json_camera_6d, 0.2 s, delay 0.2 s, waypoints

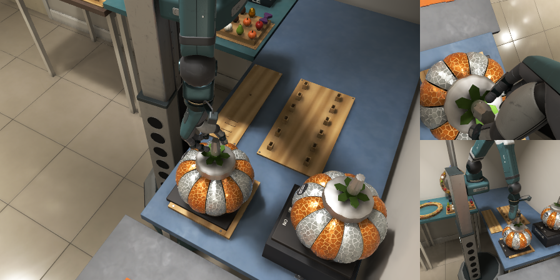R 10 11 909, 60 50 63, -80 35 49, 22, tips 15 21 124, 15 73 125, 7 43 72. Base. Camera 978, 0 -61 -79
{"arm": {"position": [0.010, 0.011, 0.909], "rotation": [-0.023, 0.795, -0.606, -0.798, 0.351, 0.490], "gripper": 0.022, "thumb": [0.015, 0.021, 0.124], "index": [0.015, 0.073, 0.125], "middle": [0.007, 0.043, 0.072]}, "base": [0.000, 0.000, 0.000]}

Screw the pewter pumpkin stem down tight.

{"arm": {"position": [0.012, 0.013, 0.907], "rotation": [0.774, 0.505, -0.383, -0.507, 0.856, 0.105], "gripper": 0.022, "thumb": [0.015, 0.020, 0.124], "index": [0.016, 0.073, 0.125], "middle": [0.007, 0.043, 0.074]}, "base": [0.000, 0.000, 0.000]}
